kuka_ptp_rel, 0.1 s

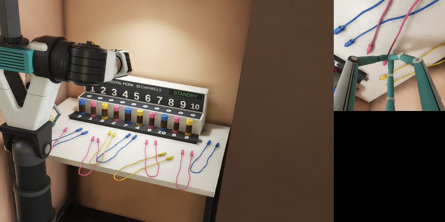R joints 74 -2 -110 99 56 -80 13, 456 199 39, 26 -1 -97, -11 99 -4, 0, tips 0 -10 197, 4 -2 198, 0 5 197. Torso joints 495. Base. Camera -886 -646 864, 88 19 -43, 25 -97 8

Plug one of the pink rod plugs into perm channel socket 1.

PTP_REL {A1 -0.41, A2 -0.17, A3 -0.34, A4 -0.45, A5 -0.38, A6 0.30, A7 0.03}
GRIP(4.6)
